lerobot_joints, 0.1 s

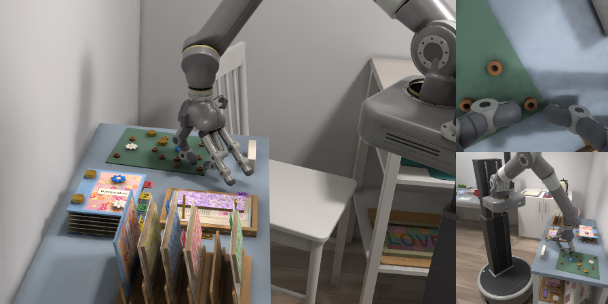R joints 5 56 29 103 -52 43 -141, 549 168 19, -7 0 -100, -100 3 7, 23, tips 0 -24 158, 30 125 156, 0 22 160, -30 119 162. Torso joints 830. Base. Camera -428 1441 866, 51 -73 -45, -79 -60 7
{"j1.pos": 5.1, "j2.pos": 55.8, "j3.pos": 29.3, "j4.pos": 102.7, "j5.pos": -51.7, "j6.pos": 42.7, "j7.pos": -140.6, "grip.pos": 15, "thumb_x.pos": 0.0, "thumb_y.pos": -24.0, "thumb_z.pos": 157.6, "index_x.pos": 30.3, "index_y.pos": 125.2, "index_z.pos": 156.5, "middle_x.pos": 0.0, "middle_y.pos": 22.3, "middle_z.pos": 159.5, "ring_x.pos": -30.3, "ring_y.pos": 119.3, "ring_z.pos": 161.7, "t1.pos": 830.3, "forward.pos": 0.0, "left.pos": 0.0, "turn_left.pos": 0.0}

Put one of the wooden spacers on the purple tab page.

{"j1.pos": 4.6, "j2.pos": 56.9, "j3.pos": 28.7, "j4.pos": 102.3, "j5.pos": -52.1, "j6.pos": 41.7, "j7.pos": -139.8, "grip.pos": 15, "thumb_x.pos": 0.0, "thumb_y.pos": -24.4, "thumb_z.pos": 157.7, "index_x.pos": 30.3, "index_y.pos": 124.3, "index_z.pos": 156.6, "middle_x.pos": 0.0, "middle_y.pos": 22.5, "middle_z.pos": 159.6, "ring_x.pos": -30.3, "ring_y.pos": 124.9, "ring_z.pos": 157.3, "t1.pos": 830.4, "forward.pos": 0.1, "left.pos": 0.0, "turn_left.pos": 0.0}
